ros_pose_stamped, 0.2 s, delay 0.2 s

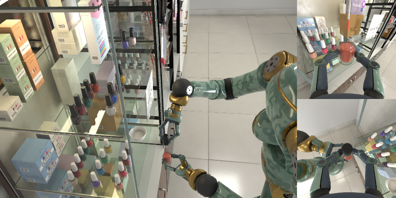R 363 -60 1194, 24 65 -72, 94 -34 0, 13, tips 0 -11 96, 0 13 97. L 362 -55 1103, 76 -63 -14, -64 -77 0, 21, tips 0 16 97, 0 -16 97. Camera 271 553 1855, 18 -76 -62, -98 -17 -7
right_pose: {position: {x: 0.3628, y: -0.0596, z: 1.1936}, orientation: {x: -0.760, y: -0.531, z: -0.308, w: 0.216}}
right_gripper: {position: 0.0129}
right_thumb: {thumb_x: 0.0000, thumb_y: -0.0106, thumb_z: 0.0964}
right_index: {index_x: 0.0000, index_y: 0.0131, index_z: 0.0965}
left_pose: {position: {x: 0.3617, y: -0.0552, z: 1.1031}, orientation: {x: 0.710, y: -0.257, z: 0.616, w: 0.223}}
left_gripper: {position: 0.0212}
left_thumb: {thumb_x: 0.0000, thumb_y: 0.0164, thumb_z: 0.0966}
left_index: {index_x: 0.0000, index_y: -0.0157, index_z: 0.0969}

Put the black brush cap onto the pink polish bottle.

right_pose: {position: {x: 0.3628, y: -0.0605, z: 1.1910}, orientation: {x: -0.760, y: -0.531, z: -0.308, w: 0.215}}
right_gripper: {position: 0.0000}
right_thumb: {thumb_x: 0.0000, thumb_y: 0.0019, thumb_z: 0.0909}
right_index: {index_x: 0.0000, index_y: -0.0056, index_z: 0.0883}
left_pose: {position: {x: 0.3617, y: -0.0550, z: 1.1032}, orientation: {x: 0.710, y: -0.257, z: 0.616, w: 0.223}}
left_gripper: {position: 0.0063}
left_thumb: {thumb_x: 0.0000, thumb_y: 0.0009, thumb_z: 0.0904}
left_index: {index_x: 0.0000, index_y: 0.0062, index_z: 0.0869}
